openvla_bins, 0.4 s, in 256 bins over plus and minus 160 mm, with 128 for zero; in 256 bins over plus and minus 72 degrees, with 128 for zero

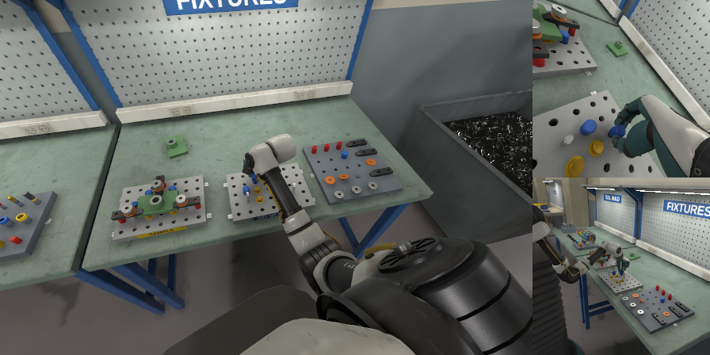R -41 -6 804, 0 64 77, -65 -58 49, 16, tips 14 31 124, 23 61 125, 6 63 125, -10 43 56, -22 42 51. Base. Head -30 50. Camera 1535, 0 -64 -77

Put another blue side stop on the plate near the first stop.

128 134 135 128 128 128 4 128 128 128 128 128 128 128 128 128 128 128 128 128 128 128 128 128 128 128 128
